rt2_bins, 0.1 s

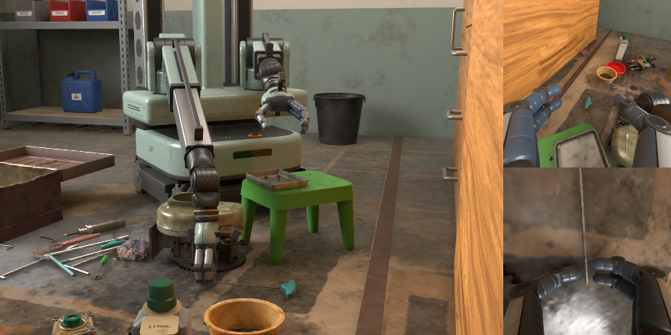R 728 -352 8, 26 -9 -96, 77 -58 26, 14, tips 0 -16 129, 12 15 130, -12 15 131. L 664 -110 363, 83 -31 -47, -35 -94 0, 75, tips 0 47 146, 12 -45 147, -12 -45 147. Camera 1989 -900 585, -87 45 -21, 46 89 0

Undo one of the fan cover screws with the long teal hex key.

0 128 128 128 128 128 128 227 128 128 128 128 128 128 128 128 128 128 128 128 128 128 128 102 128 128 128 128 128 128 128 128 128
